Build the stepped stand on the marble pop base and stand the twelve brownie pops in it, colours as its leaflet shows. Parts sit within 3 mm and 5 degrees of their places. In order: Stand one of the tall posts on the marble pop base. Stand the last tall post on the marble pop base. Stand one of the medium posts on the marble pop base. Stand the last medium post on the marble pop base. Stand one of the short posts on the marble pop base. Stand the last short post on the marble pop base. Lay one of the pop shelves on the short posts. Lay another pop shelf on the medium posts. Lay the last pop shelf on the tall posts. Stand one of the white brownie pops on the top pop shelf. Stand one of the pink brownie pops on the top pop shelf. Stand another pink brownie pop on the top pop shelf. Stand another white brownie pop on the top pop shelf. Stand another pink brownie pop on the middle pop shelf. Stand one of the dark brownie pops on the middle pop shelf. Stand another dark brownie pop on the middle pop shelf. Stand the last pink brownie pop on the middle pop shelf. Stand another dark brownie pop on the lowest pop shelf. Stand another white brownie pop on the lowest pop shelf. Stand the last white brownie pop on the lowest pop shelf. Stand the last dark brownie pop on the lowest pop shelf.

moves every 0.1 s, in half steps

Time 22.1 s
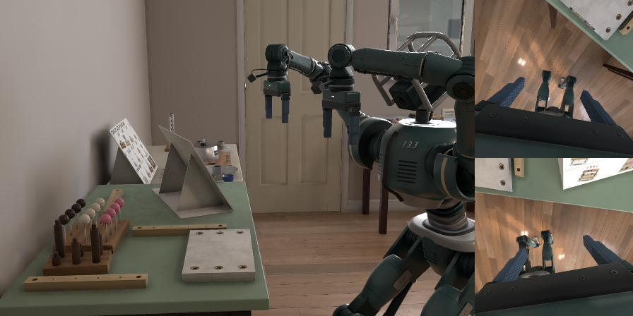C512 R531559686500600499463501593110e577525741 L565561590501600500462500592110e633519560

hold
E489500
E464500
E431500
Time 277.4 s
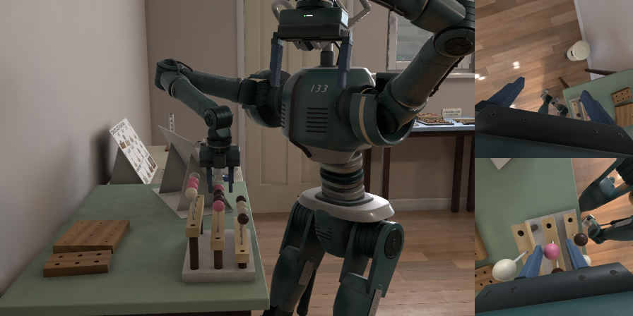C512 R486599613499598517600500503046e446519662 L529517480490598482411500547110e603492504

R475488559500504500500
R456478550500508500500
R437468529502512500500
R428464506502514500500
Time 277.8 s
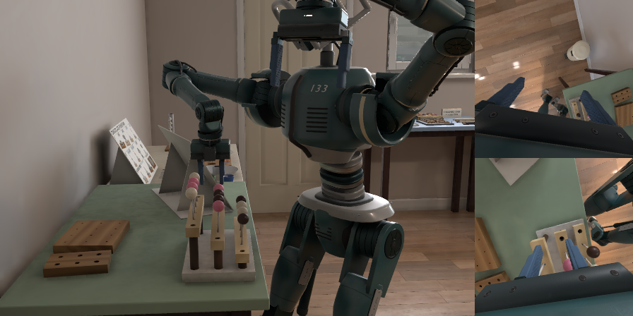C512 R478595623500599517600500498046e449521681 L529517480490598482412500547110e603492504

R443470476502512500500e504482501
R462480452500508500500
R484490443500504500500
R497496447
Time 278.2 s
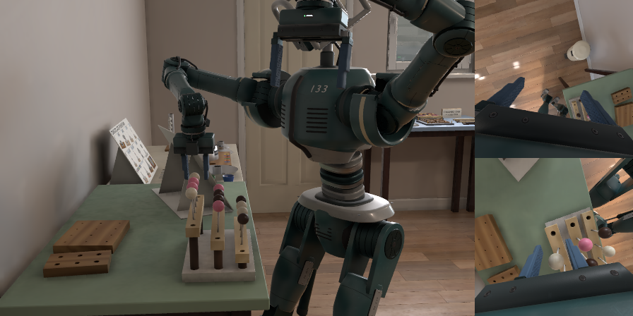C512 R469590617502599517600500492046e449517676 L529517480490598482411500547110e603492504

R501500466
hold
hold
hold
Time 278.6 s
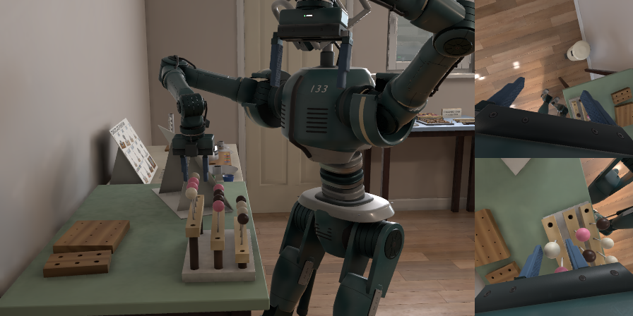C512 R469590611502598517600500492046e448517672 L529517480490598482411500547110e602492505

hold
R504500501
R508500499
R508500499
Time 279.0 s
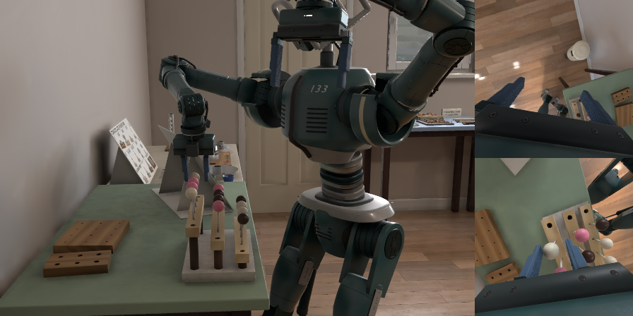C512 R470590611502599517600500492046e448517671 L529517480490598482412500547110e603492505

R508500499
R506500501
R506500501
R506500501
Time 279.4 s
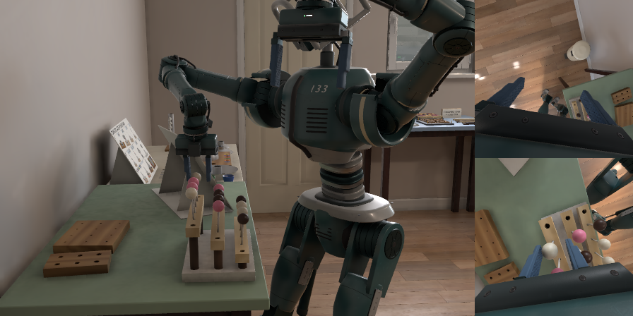C512 R471590611502599517600500492046e448517671 L529517480490598482411500547110e603492504

R506500499
hold
hold
R498500502
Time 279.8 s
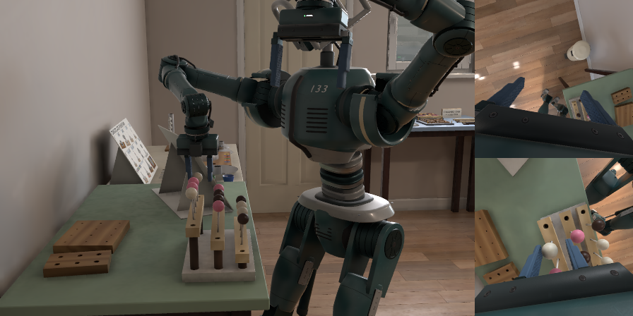C512 R472590611502599517600500492046e448516671 L529517480490598482411500547110e603492504

R496500499
R492500489
R491500477
R492500460
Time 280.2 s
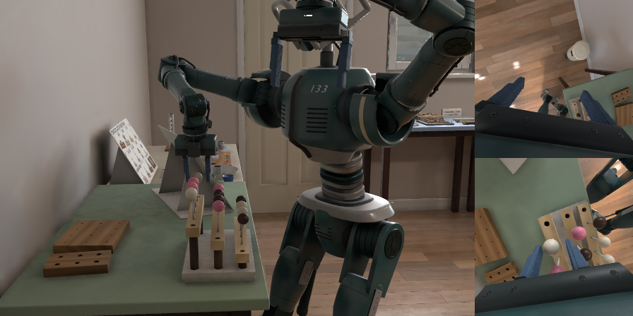C512 R471590609502598517600500492046e447516669 L529517480490598482411500547110e603492505

R493500449
R496500447
R500500456
R502500472
